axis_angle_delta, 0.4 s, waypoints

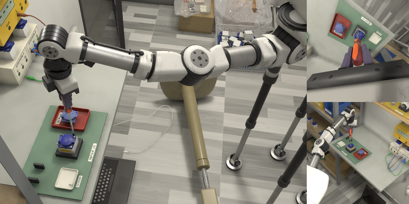R 941 -15 260, 6 -2 -100, -33 94 -4, 22. Base. Camera 883 662 1066, -18 -59 -79, -96 29 0

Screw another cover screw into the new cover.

position: -0.2 0.2 0.1; rotation: -0.06 0.01 1.00 51.9; gripper: 0.0
base: 0.0 0.0 0.0
